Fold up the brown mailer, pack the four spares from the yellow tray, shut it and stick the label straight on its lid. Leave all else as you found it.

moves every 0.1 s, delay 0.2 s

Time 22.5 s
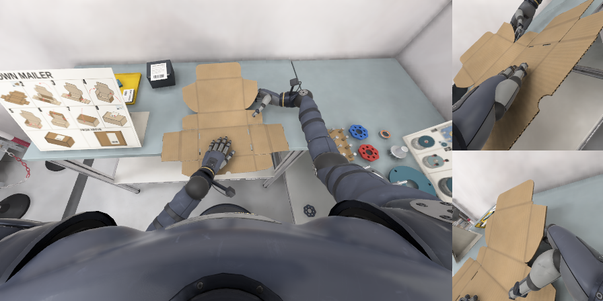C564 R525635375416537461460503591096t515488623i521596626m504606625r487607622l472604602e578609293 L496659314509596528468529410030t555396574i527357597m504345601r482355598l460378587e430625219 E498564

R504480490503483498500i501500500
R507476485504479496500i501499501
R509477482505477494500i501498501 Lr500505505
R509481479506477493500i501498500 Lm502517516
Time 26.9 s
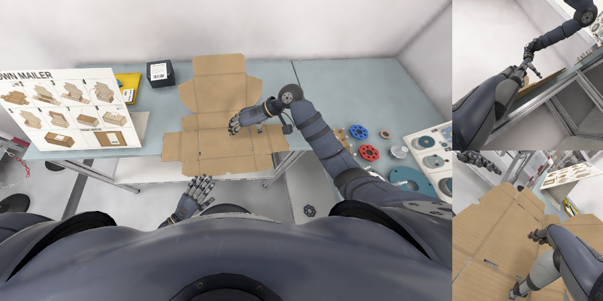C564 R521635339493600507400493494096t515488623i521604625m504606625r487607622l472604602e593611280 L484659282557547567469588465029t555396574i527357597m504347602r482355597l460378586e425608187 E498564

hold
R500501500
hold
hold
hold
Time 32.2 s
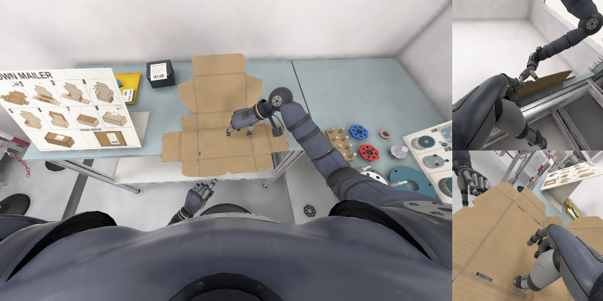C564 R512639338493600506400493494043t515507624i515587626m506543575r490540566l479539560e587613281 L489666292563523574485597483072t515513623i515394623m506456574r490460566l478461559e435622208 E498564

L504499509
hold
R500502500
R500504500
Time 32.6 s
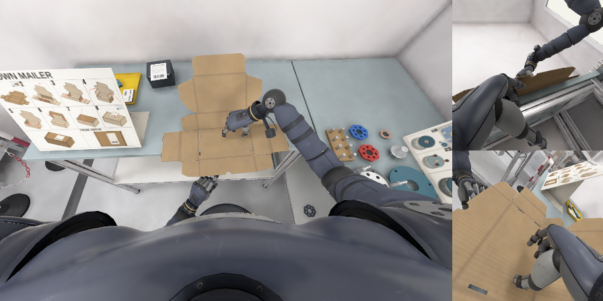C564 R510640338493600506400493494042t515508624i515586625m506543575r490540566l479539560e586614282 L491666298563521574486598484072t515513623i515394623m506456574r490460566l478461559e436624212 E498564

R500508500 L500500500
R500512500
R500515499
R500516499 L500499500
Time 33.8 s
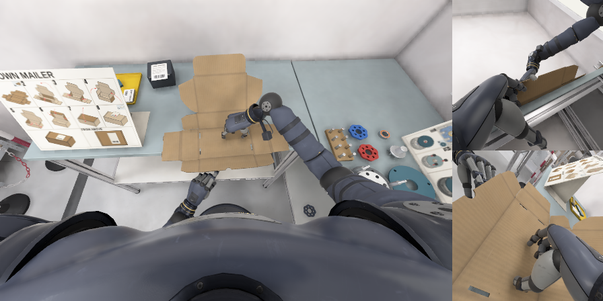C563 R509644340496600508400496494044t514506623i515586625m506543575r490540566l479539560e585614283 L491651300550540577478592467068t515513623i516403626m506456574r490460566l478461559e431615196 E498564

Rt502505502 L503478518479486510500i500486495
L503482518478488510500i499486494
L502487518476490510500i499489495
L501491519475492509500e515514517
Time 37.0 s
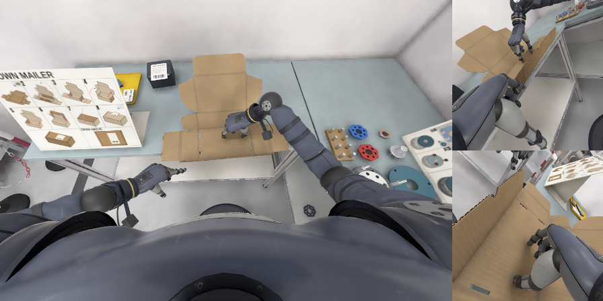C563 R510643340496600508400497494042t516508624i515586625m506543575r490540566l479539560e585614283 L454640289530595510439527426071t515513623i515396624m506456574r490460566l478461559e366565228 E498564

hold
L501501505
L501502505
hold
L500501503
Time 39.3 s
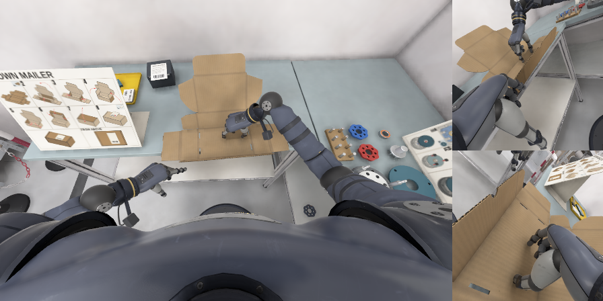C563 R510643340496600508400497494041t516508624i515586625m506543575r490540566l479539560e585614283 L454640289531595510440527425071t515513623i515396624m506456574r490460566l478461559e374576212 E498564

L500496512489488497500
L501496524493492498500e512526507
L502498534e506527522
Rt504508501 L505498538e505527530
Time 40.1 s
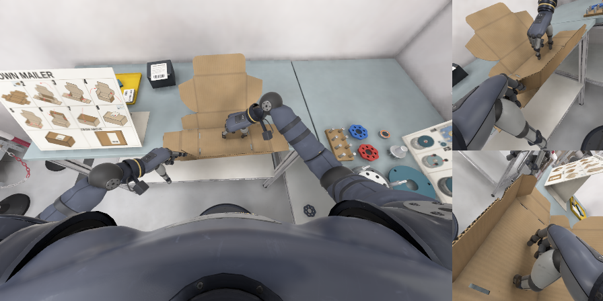C563 R510643340496600508400497494042t516508624i515586625m506543575r490540566l479539560e585614283 L458637306534594501456517412071t515513623i515398625m506456574r490460566l478461559e384599222 E498564

L535500501i500493498
Rt503509501 L530500491i501493497
L524501485i501494498
L518501482
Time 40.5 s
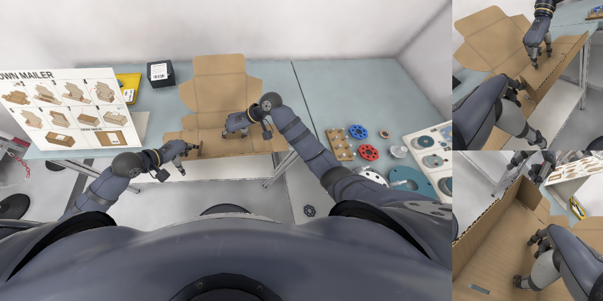C563 R510644340496600508400497494041t516508624i515586625m506543575r490540566l479539560e585614283 L473637308534594501456517412073t515513623i515393623m506456574r490460566l478461559e395611226 E498564

L513501482i501499500
L509502485i501502501
L506501490i501503501
L500496497i501504502
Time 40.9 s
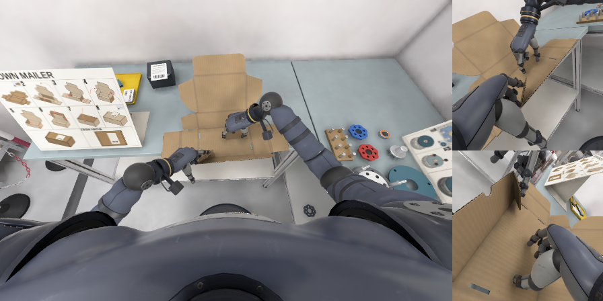C563 R510643340496600508400497494041t516508624i515586625m506543575r490540566l479539560e585614283 L479637300535594501456517412075t515513623i515390622m506456574r490460566l478461559e400612219 E498564

L493491504
L481487512i500503501
L470487518i500503501
L463494521
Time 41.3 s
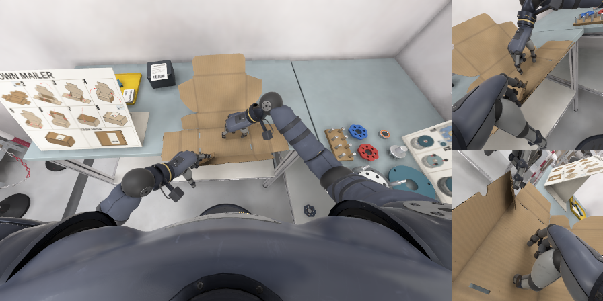C563 R510643340496600508400496494041t515509624i515586625m506543575r490540566l479539560e585614283 L475633300534594501456517412073t515513623i516393623m506456574r490460566l478461559e396610221 E498564

L459503524e469472507
L458511531e474475512
L460514539499500499500e480481519
L463514545e487489525
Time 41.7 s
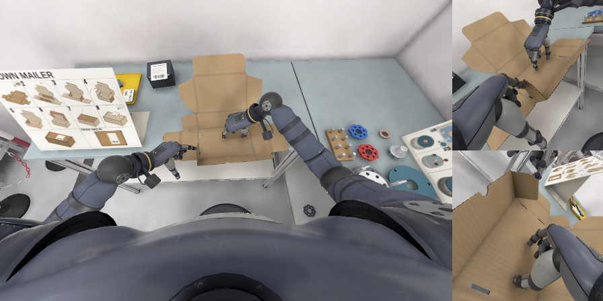C563 R510643340496600508400497494041t515508624i515586625m506543575r490540566l479539560e585614283 L460632308535594501456517412072t515513623i516395624m506456574r490460566l478461559e382598226 E498564

L467513547e494497528
L475509551e503508534
L484505555
L491503555
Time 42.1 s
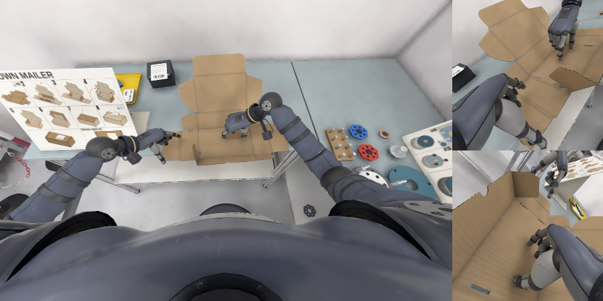C563 R510643340496600508400497494041t515508624i515586625m506543575r490540566l479539560e585614283 L444637330536593500456517412072t515513623i516395624m506456574r490460566l478461559e380596239 E498564

L496503550
L509504540500500500500
L520506528
L520504506
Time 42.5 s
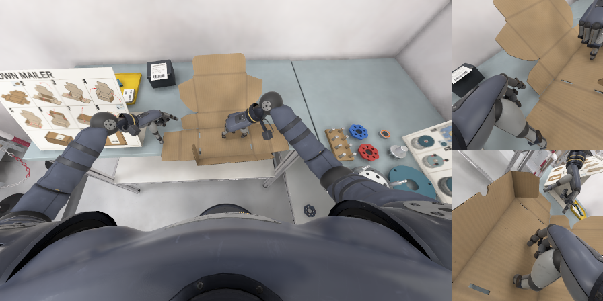C563 R510643340496600508400497494041t516508624i515586625m506543575r490540566l479539560e585614283 L443638350536593500455517412072t515513623i516395624m506456574r490460566l478461559e387602256 E498564

L515500485
L511498472
L508497471
L506500482i500501500
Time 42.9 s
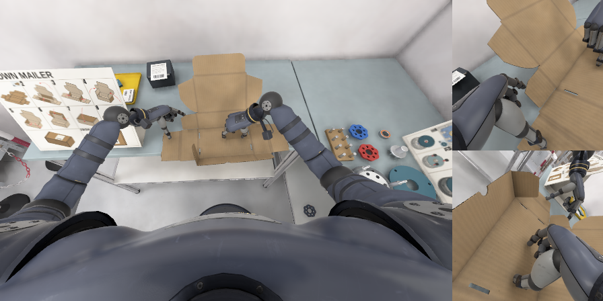C563 R510643340496600508400497494041t516509624i515586625m506543575r490540566l479539560e585614283 L449638348536593500456517412072t515513623i516394624m506456574r490460566l478461559e388604254 E498564

L504503494i501502501
Rt504508500 Li501502501
hold
hold
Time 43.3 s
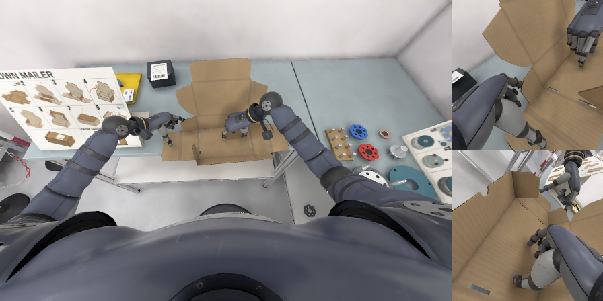C563 R510643340496600508400497494041t515508624i515586625m506543575r490540566l479539560e585614283 L451637341536593501456518412073t515513623i515393623m506456574r490460566l478461559e386603250 E498564

Li501502501
hold
Rt503508501 L502501500
L511500489
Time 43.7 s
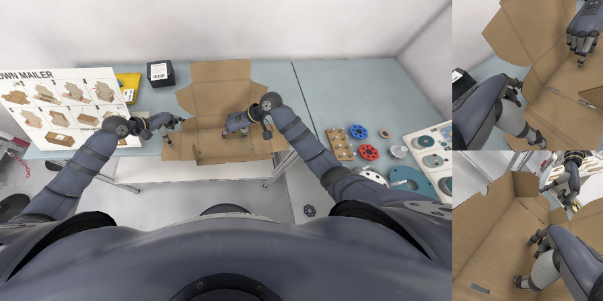C563 R510643340496600508400497494041t516508624i515586625m506543575r490540566l479539560e585614283 L451637341536593500456517412073t515513623i515394623m506456574r490460566l478461559e386603250 E498564

L521499479500500501500
L530499482
Rt503509501 L534500492
L534501507
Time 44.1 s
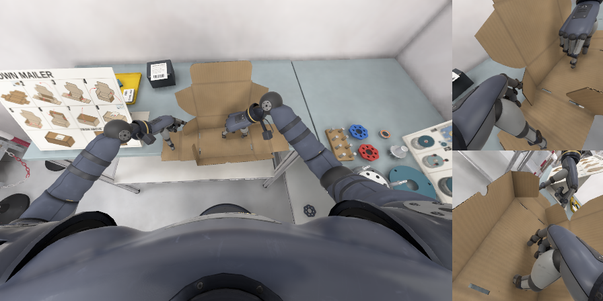C563 R510643340496600508400497494042t516508624i515586625m506543575r490540566l479539560e585614283 L457637334535594501456517412072t515513623i515395624m506456574r490460566l478461559e388605246 E498564

L530502518
Rt504509501 L522502524
L515501526
L509501526i501498499
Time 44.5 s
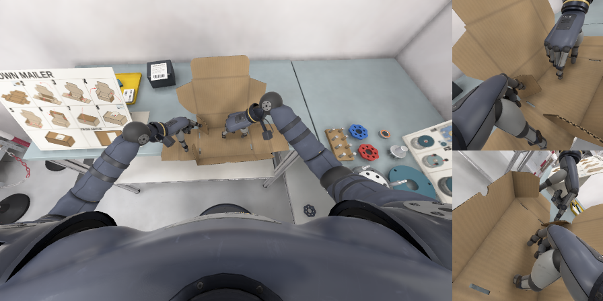C563 R510643340496600508400497494041t515508624i515586625m506543575r490540566l479539560e585614283 L472637338535594501456517412071t515513623i516396624m506456574r490460566l478461559e397612254 E498564

L506502525i500498499
L504503521
L501502514i499495498
L497497504
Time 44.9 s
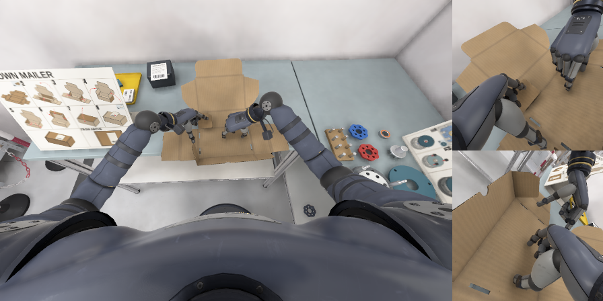C563 R510643340496600508400497494041t516508624i515586625m506543575r490540566l479539560e585614283 L475637348535594500456517412070t515513623i516399625m506456574r490460566l478461559e402613263 E498564

L491491496i499493497
L480486489
L471485487i500494498
L467490491i500497499e477486482
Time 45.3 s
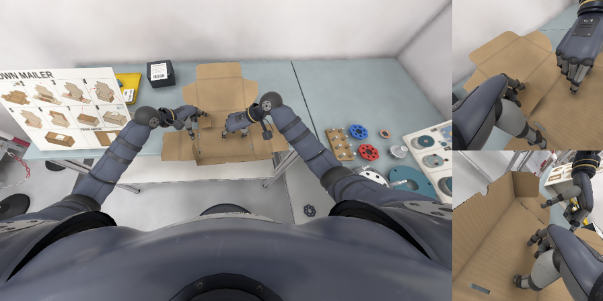C563 R510643340496600508400497494041t516509624i515586625m506543575r490540566l479539560e585614283 L470632345535594501456517412071t515513623i515396624m506456574r490460566l478461559e398611261 E498564

R501518499 L468493495t500495501i500505501
R501513499 L476486497t500488501i500513502
R502505499t504504501i500505500e500505492 L485475498t500488501i500512502
R507494499t503493501i500513500 L497465497499500501500t500486500i500513500
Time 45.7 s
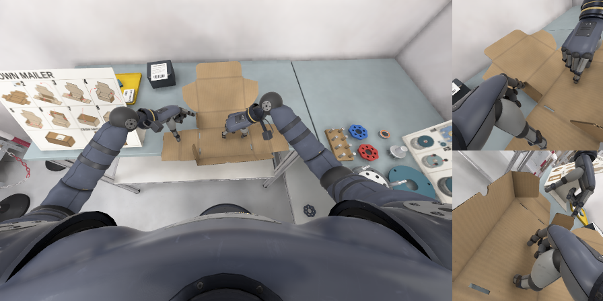C563 R510643340496600508400497494041t515509624i515586625m506543575r490540566l479539560e585614283 L458628341535594501456517412068t515510624i515397624m506456574r490460566l478461559e389605254 E498564

R516484499t503482499i500517499 L511461493499500503500t500487500i500512500
R534479500t499479498i500514498 L530476489498500506500t500488500i500511500
R550483500t497485498 L546494487497499509500t500492500m500500499r500500499
R560489501 L556505488496499511500t501479498i502519498m500500497r500500497l501500498
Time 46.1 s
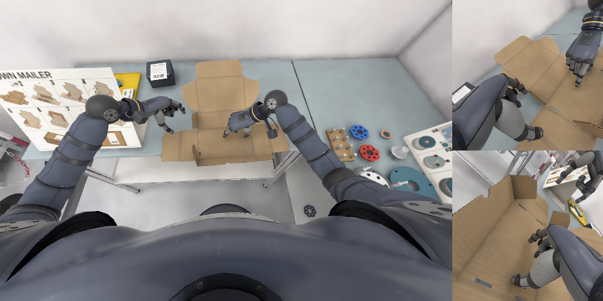C564 R518637338493600507400494494063t518496624i515604624m506543575r490540566l479539560e591612280 L462613337531595499455514412040t515491624i515416625m506456574r490460566l478461559e388602260 E498564

R563492502500501501500t498497499 L558510490496500511500t500493500i500508500m500500499r500500499l501500500
R561494500499503501500 L551513494497500510500t501480497i502520497m500500498r500499498l500500498
R556496494497506501500e529488474 L542516499498499507500t499510501i499490501m500500502r500500502l500500501
R546500482495515504500 L531523507l500500501
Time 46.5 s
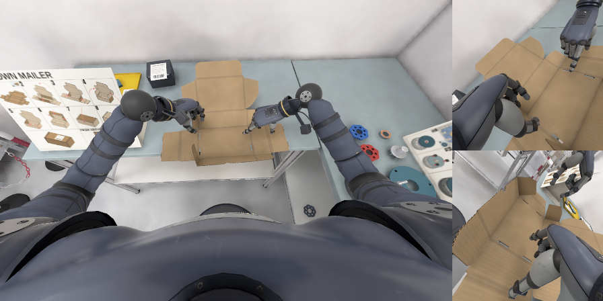C564 R544633338492599507400492496070t515488623i515603624m506543575r490540566l479539560e607605272 L484617333515599494455502411018t516477624i516430625m506457573r490460565l479461558e406608276 E498564

R536503472493525506500 L520531511
R528504466491530507500 L509539507
R521505462490531508500e511495433 L502542503501501500500
R512507456492527508500e500497429 L498539501
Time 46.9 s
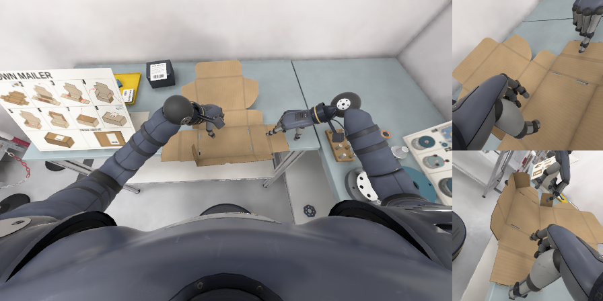C564 R561634327484599501406485530071t515488623i515604624m506543575r490540566l479539560e618602250 L495630336512599493455499410034t515487625i515419626m506456574r490460566l479461559e415613277 E498564

R504509452495520506500e491497429 L498532501
R500509456497513504500 L499524500
R498508465498508502500 L499519500
R498506481499504501500 L499514500
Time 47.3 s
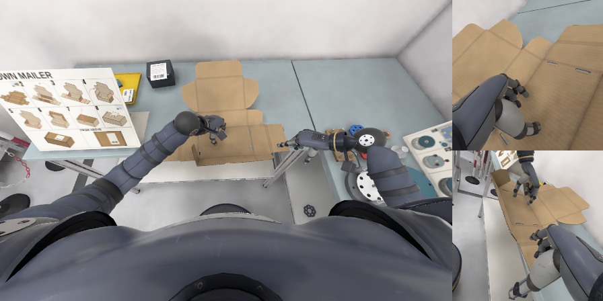C564 R565636308474597499423479560071t515488623i515604624m506543575r490540566l479539560e615600220 L495644337512599494455500411035t515488624i515419626m506456574r490460566l479461559e414615272 E498564

L499516500
R499502502 L499517500i500501500
Lt501498501
Lt501496501
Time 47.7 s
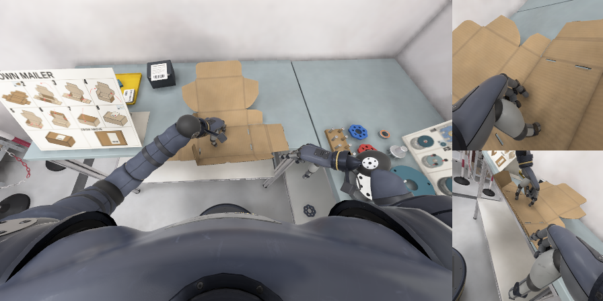C563 R564638303473596500425479563071t515488623i515604624m506543575r490540566l479539560e613600214 L495644338512599494455500411037t515490624i515420625m506456574r490460566l479461559e415615273 E498564

Li500499500
Lt501495500
Lt501495500
R500501503 Lt501494500
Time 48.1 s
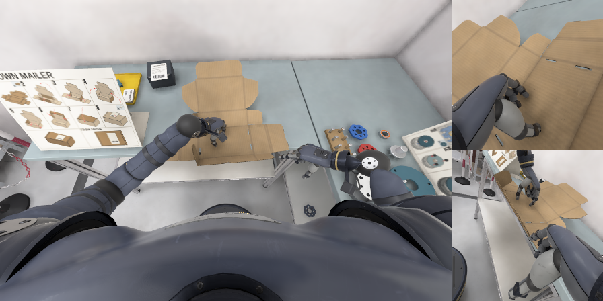C563 R564638303473596500425479563071t515488623i515604624m506543575r490540566l479539560e613600214 L495644338512599494455500411036t515490624i515420625m506456574r490460566l479461559e415615273 E498564

R500501504
Li500499500
Lt502493500
Lt502493501
hold
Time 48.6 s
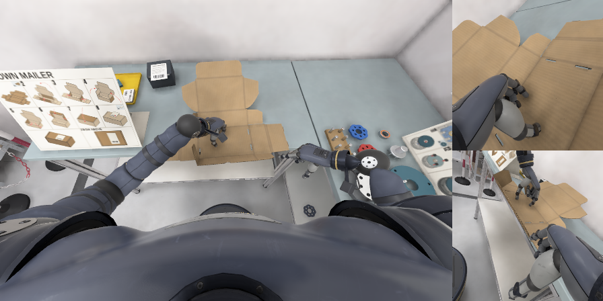C563 R564638304473596500425479563071t515488623i515604624m506543575r490540566l479539560e613600215 L495644338512599494455500411036t515489624i515419625m506456574r490460566l479461559e415615273 E498564

Lt502492501
hold
Lt502495500i500502500
Lt501491500i500508500m500500499r500500498l500500499
Lt501486499i501514499m500500497r500500497l501500497
Lt501483498i501516498
Li501513498m500500497r500500497
Lt501488499i500501500m500500497r500500497l501500497
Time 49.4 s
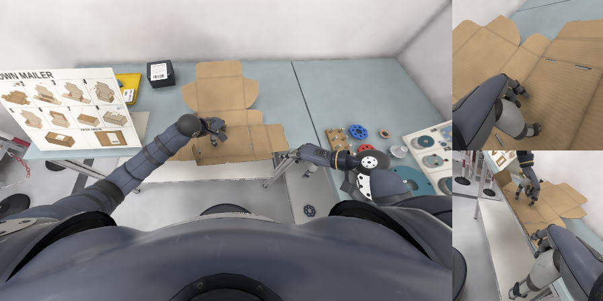C563 R564638304473596500425479563071t515488623i515604624m506543575r490540566l479539560e613600215 L495644337511599493455499411028t514487624i516432624m506456572r490460564l479461557e415615274 E498564

Lt501501501i499486502m500500502r500500502l500500502
Lm500501503r500500502l500500502
Li499484501
Li499485501m500500502r500500502l500500502
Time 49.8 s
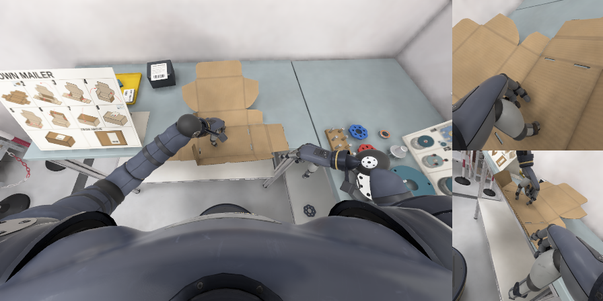C563 R564638304473596500425479563071t515488623i515604624m506543575r490540566l479539560e613600215 L495644338511599493455499411031t514489624i516428625m506457573r490460564l479461558e415615273 E498564

Lt502499501i499486501
R500501504 Lt502498501m500499501
R498501512 Li499491500
R496500522 Lt502498501
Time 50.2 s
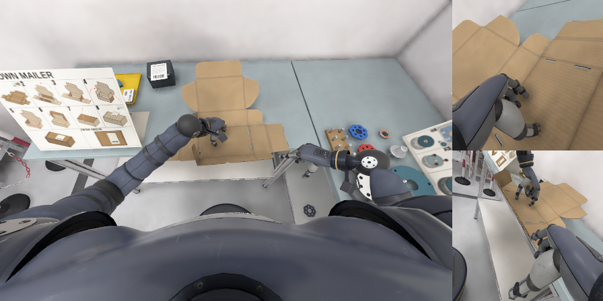C563 R564638305473596500425479563071t515488623i515604624m506543575r490540566l479539560e613600216 L495644338512599494455500411037t514489624i515417626m506457574r490460566l479461559e415615273 E498564

R494500537499500499500 Lt502497501i500496500
R492500548498500498500 Li500499500
R494500534 Lt503496500i501501500
R498500509499500499500 Li501502500
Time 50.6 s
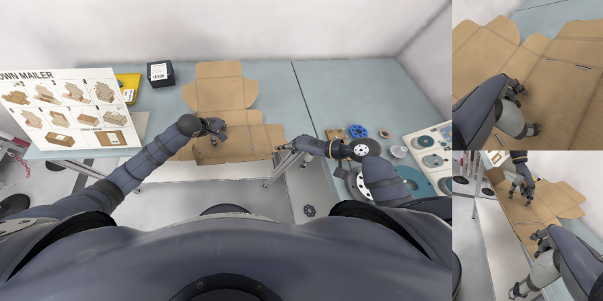C563 R561638320475597498424481563071t515488623i515604624m506543575r490540566l479539560e615604231 L495644338511599493455499411040t514489625i515413625m506456574r490460566l479461559e415615273 E498564

R504501477 Li500503500
R508501455e498488450 Lt502494500i500504500
R505503451 Lt502493501i500505501
R499504459 Li500506501
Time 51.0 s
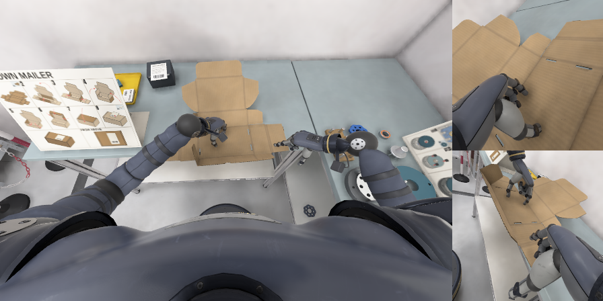C563 R563638310475597497424482563071t515488623i515604624m506543575r490540566l479539560e616601224 L495644338512599494454500411040t515490624i515414625m506456574r490460566l479461559e415615273 E498564

R488505473 Lt503493501i501507501
R479506487 Lt503492500i501508500
R480502508 Li501509499
R487497526 Li500509499
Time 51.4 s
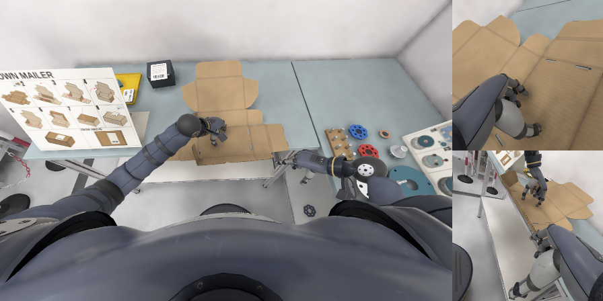C563 R557640297475597498424482563071t515488623i515604624m506543575r490540566l479539560e612599210 L495644338512599494455500411039t515490625i515415626m506456574r490460566l479461559e415615274 E498564

R491495536 Lt502491500i500508499
R490496537
R483496534i500503499e493518537 Li500504500
R476497529 Lt503490500
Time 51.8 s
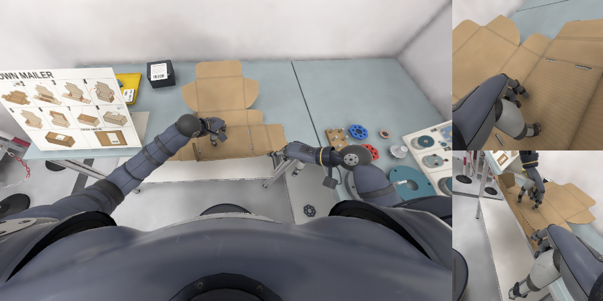C563 R552637311476597497424483563070t515488623i515603625m506543574r490540566l479539560e613605225 L495644338511599493455499411035t515489624i515421625m506456574r490460566l479461559e415615273 E498564

R469498519i500505498
R465500509i500505498 Li500502500
R467500496 Lt503489500
R472501486i500505498 Li500502501
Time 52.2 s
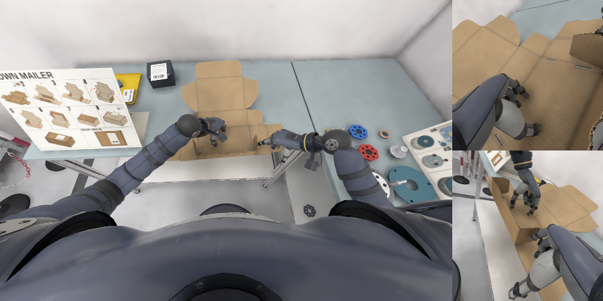C563 R538637317475597497424482563071t515488623i515604624m506543575r490540566l479539560e607612238 L495644338512599494454500411035t515489624i515421625m506456574r490460566l479461559e415615273 E498564

R480501481i501505498 Li500501501
R486501479500500500500i501505498 Lt503488500
R491501481i501505498e495501481
R495501485 Li500501500
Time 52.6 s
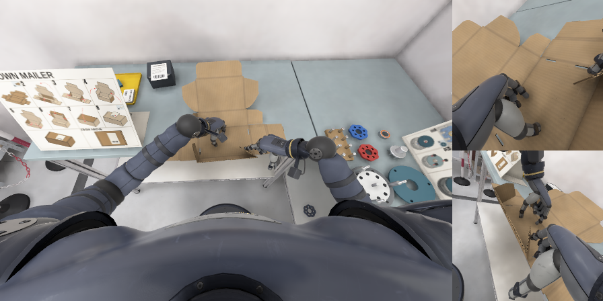C563 R531636309475597498424482563072t515488623i515605624m506543574r490540566l479539560e603614233 L495644338512599494454500411035t515489624i515421626m506456574r490460566l479461559e415615273 E498564

R498501492 Li501500500
Lt503488500
R502497503i501503499
R506491507 Li500500499
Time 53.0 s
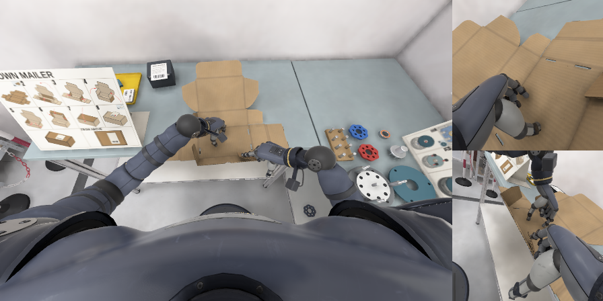C563 R529636304475597498424482563072t515488623i515607623m506543574r490540566l479539560e602614228 L495644338512599494455500411034t515488625i515420626m506456574r490460566l479461559e415615273 E498564

R516487514i501502499 Lt503488499
R527486522499500500500i501500500
R535494527497500501500i500498501 Li499499500
R538503531494499503500i499499500e515490518
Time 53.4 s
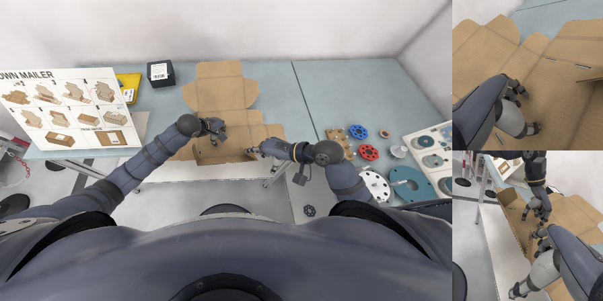C563 R538630311475597497424482563072t515488623i516606624m506543574r490540566l479539560e607611233 L495644338511599493455499411034t515487624i515420625m506456574r490460566l479461559e415615274 E498564

R538509538491498505500e509495528
R536512543489498505500 Li500499501
R523509531493499504500
R508504513
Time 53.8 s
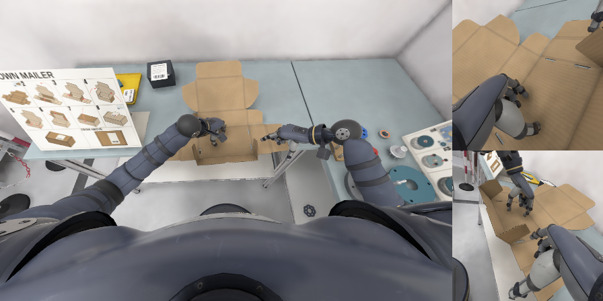C563 R553634325469594484424486563072t515488623i515606623m506543574r490540566l479539560e612608245 L495644338511599493454499411034t515487624i515420625m506456574r490460566l479461559e415615273 E498564

hold
Li500497501
R500502502499500499500
R500502503
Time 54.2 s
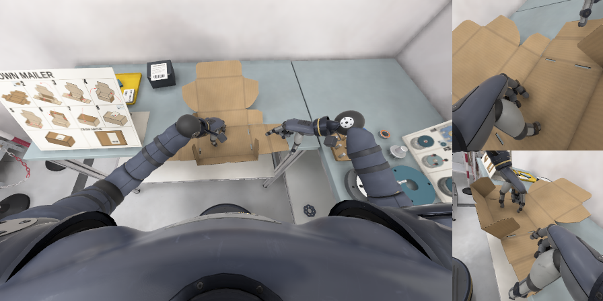C563 R554634326468593484424485563072t515488623i515606623m506543574r490540566l479539560e612608248 L495644338512599494454500411034t515487624i515420625m506456574r490460566l479461559e415615273 E498564

Li500497500
L499517500499499500500
R506504512497500502500 Lt503488500i500496500
R518510533492499504500 Li499496500
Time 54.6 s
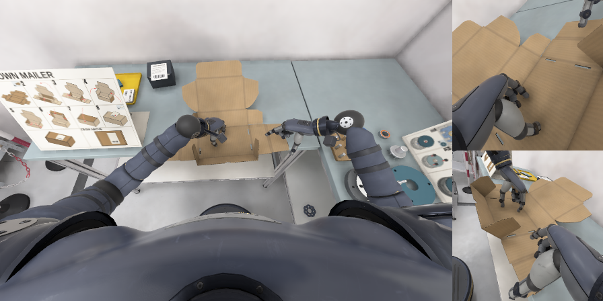C563 R554634327469593483424486563072t515488623i515606623m506543574r490540566l479539560e612608248 L495644338512599494455500411034t515487624i515420626m506456574r490460566l479461559e415615273 E498564

R522513550489498506500 L500517501
R514512558488499507500
R505510558488499506500 Lt503490500
R500509554489499505500
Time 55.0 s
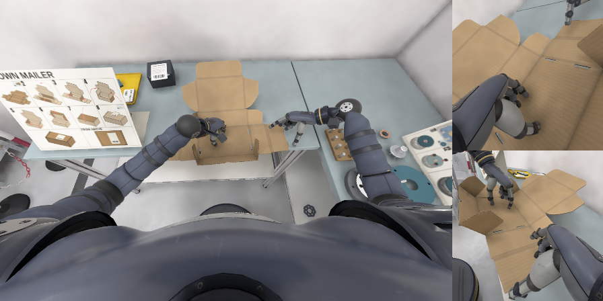C563 R561638346460586467424489564072t515488623i515606623m506543574r490540566l479539560e608607268 L494644337511599494455500411034t515487625i515420625m506456574r490460566l479461559e414615273 E498564

R496509548491499504500
R485511539494500502500
R475511527497500500500
R477504507499500500500
